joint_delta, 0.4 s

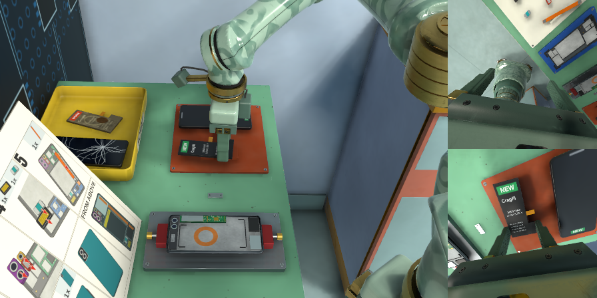R joints 93 118 -99 126 110 -88 75, 253 -517 36, -1 1 -100, -65 -76 0, 52. L joints 114 7 -88 102 138 -111 131, 410 -37 179, 0 0 -100, 0 -100 0, 110. Torso joints 237. Base. Camera 648 -7 612, -45 -58 -67, -81 58 4

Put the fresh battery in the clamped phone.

R461432577563525460631495 L501500500500501500500500 B500500500
